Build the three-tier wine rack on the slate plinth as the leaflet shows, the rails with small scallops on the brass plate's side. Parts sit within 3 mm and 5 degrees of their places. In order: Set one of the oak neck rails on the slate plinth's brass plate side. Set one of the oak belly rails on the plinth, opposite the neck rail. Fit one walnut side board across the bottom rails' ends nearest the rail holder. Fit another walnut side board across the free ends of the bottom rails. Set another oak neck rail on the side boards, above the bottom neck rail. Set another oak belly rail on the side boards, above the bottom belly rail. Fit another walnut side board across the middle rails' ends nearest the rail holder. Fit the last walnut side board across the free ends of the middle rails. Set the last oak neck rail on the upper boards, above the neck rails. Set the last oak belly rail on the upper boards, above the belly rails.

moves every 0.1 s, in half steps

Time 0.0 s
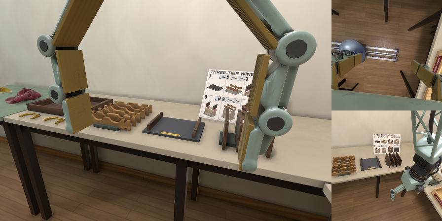C519 R497526293500600500594500466176e426347295

hold
B500496500
B500485500
B501471500
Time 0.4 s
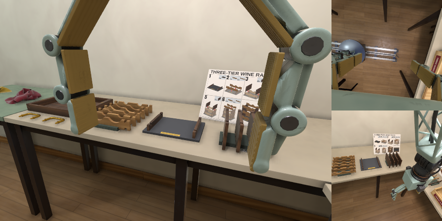C519 R500526292501600500594499466176e428347294

B501458499
B500450499
B501446499
B501447500
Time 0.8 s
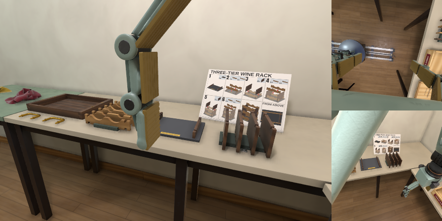C519 R522526284500600500594500466176e447347287

B501453500
B501463500
B500476500
B500490500
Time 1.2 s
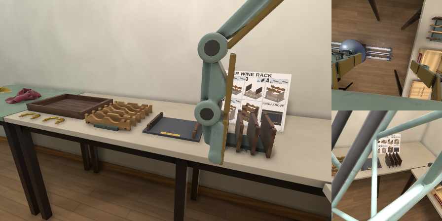C519 R536526279499600500594501466176e464347282

hold
hold
hold
hold
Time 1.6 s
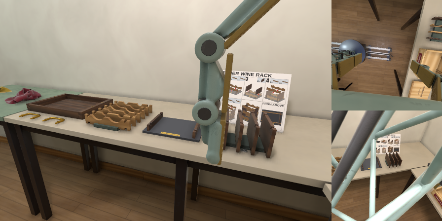C519 R535526279500600500594500466176e464347282

hold
hold
R491492518500504500460
R478486538500508500460
R465488561500510500460
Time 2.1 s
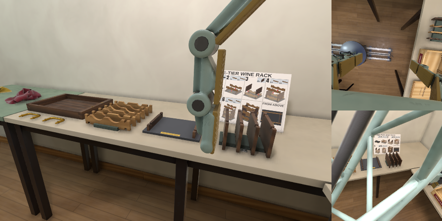C519 R533525282500600500593500464173e462345284

R457496578500514500460
R453504590500516500460
R448506596502518501460
R448508596503520502460
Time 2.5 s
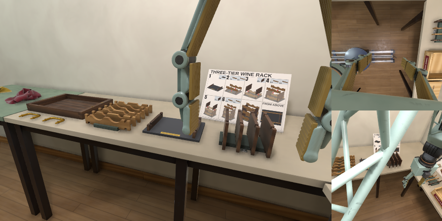C519 R522525302501600499588499452110e456342295

R448510596503520502460
R446512595503522502460
R448512596503522502460
R448512596503522502465
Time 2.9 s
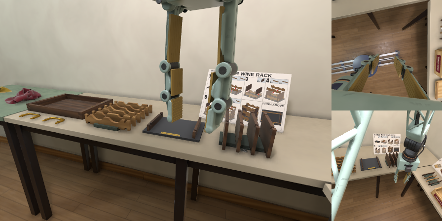C519 R511527324501600498578498438052e452341308

R448514596504522501500
R446516595506524502500
R448514596505524504500
R448514596505524504500
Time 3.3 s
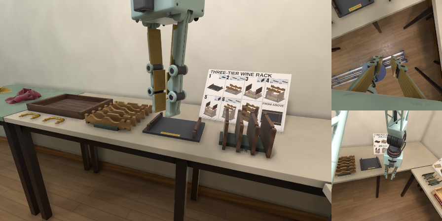C519 R499530345501600498566498425032e448342322

R448516596503524502500
R446518595504526501500
R446518598506526502500
R448518596505524504500
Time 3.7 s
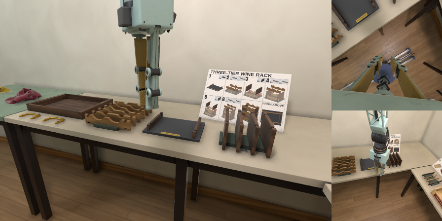C519 R487534366501600498550498413032e443344336

R449518595505524504500
R448520596506526502500
R448518596504526501500
R448520596503526502500
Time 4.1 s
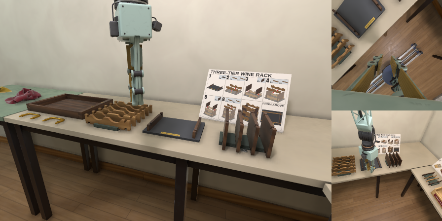C519 R476537387501600498532498405032e437347351

R448520596505524504500
R449522597506524502500
R448522596504524501500
R448522596503524502500
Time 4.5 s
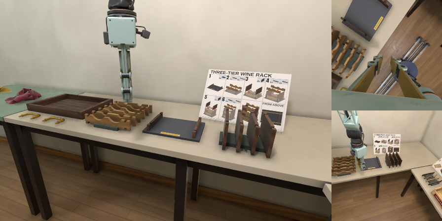C519 R465542408501600498514498401032e431353365

R449522595505524504500
R449524595506524502500
R449526597504522501500
R449526597504522501500
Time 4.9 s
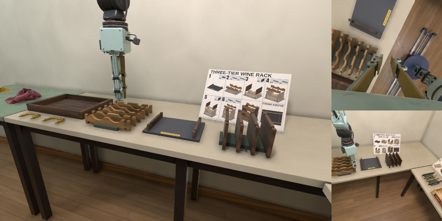C519 R455546426501600498497498400032e424360379

R450528596504522501500
R450530593503520502500
R450532593505518504500
R452536587506518502500
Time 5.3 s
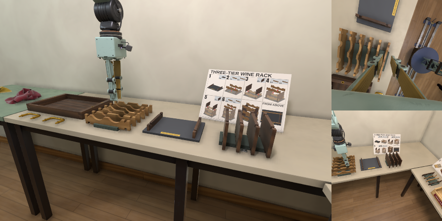C519 R442553449500600498480498402032e417369393

R457538581504516501500
R464542568504514501500
R473542550504510501500
R486536527504506501500
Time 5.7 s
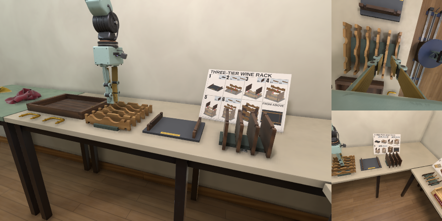C519 R434562464501600498469498405032e412378404

R496528512
R502518501504502501500
hold
hold
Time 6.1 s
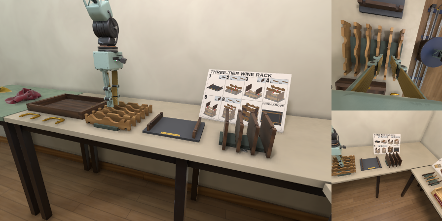C519 R433566465500600500467500405032e413381406

hold
hold
R497516498
R497534495
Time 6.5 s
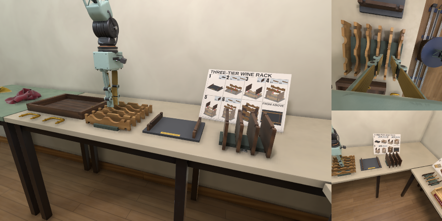C519 R433567465500600500468500405032e413382407

R497542495
R497542495
R497554498
R498564499
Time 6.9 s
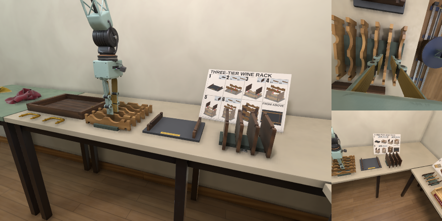C519 R432577464500600500468500405032e414389412

R500550500
R500526500
hold
R500502500
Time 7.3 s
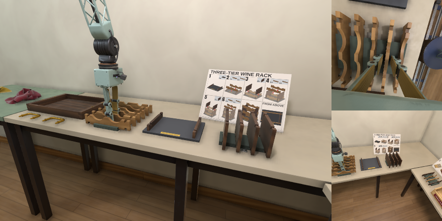C519 R432585464500600500468500405032e416394415

hold
R500500500500500500468
hold
hold
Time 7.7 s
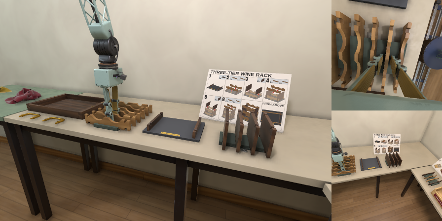C519 R432585464500600500468500405025e416394415

hold
hold
hold
hold
hold
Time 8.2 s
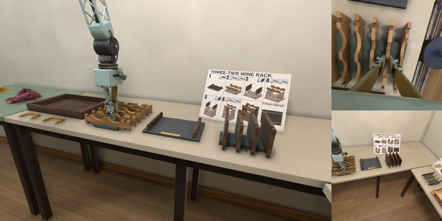C519 R432585464500600500468500405011e416394415

R500482500
R503464500
R516448492
R535446487
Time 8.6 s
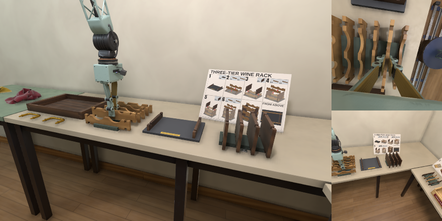C519 R434578463501600501468501405011e415389411

R561450477
R580460469
R590470466
R591474465
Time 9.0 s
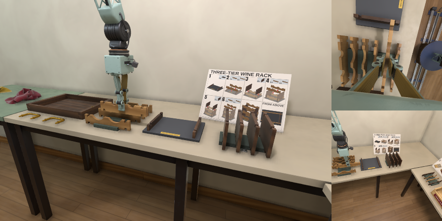C519 R450569457499600501468500405011e426382402

R593478466
R593478466
R593482466
R594486464
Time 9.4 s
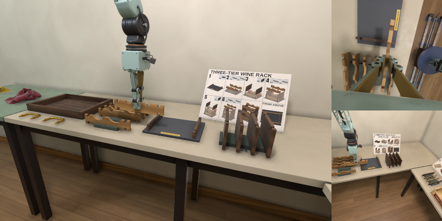C519 R468565451499600501468500405011e438380394

R594490464
R594492464
R594496464
R591502465
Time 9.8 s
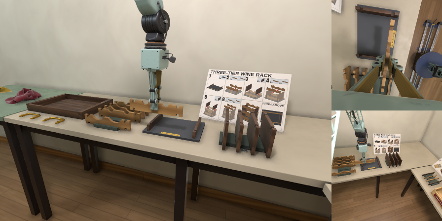C519 R491563441499600500468500405011e450382387

R583514468
R571524474
R546536483
R525540491
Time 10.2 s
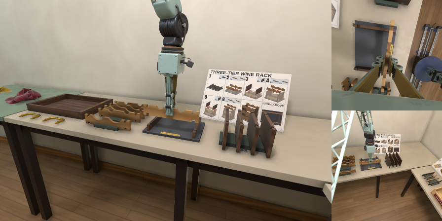C519 R507567435498600500468499405011e461388384

R510534497
R501524498
R497510500
R499502502
